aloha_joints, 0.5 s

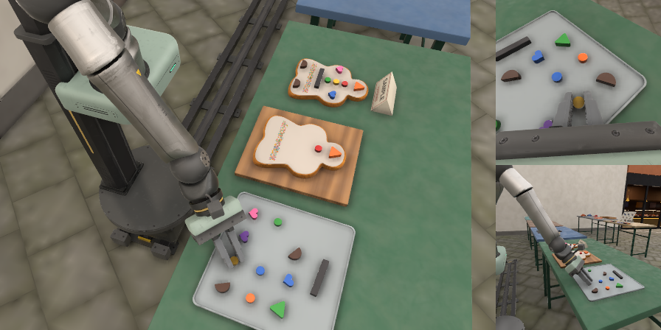R joints 63 44 28 116 -152 25 -40, 510 -391 21, 54 -45 -71, -64 -77 -1, 17. Torso joints 447. Camera 624 -662 783, -17 55 -82, 95 31 1
[1.092, 0.765, 0.482, 2.024, -2.650, 0.435, -0.706, 0.15, 0.447]

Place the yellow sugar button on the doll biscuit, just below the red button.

[1.083, 0.720, 0.474, 2.033, -2.620, 0.403, -0.714, 0.11, 0.447]
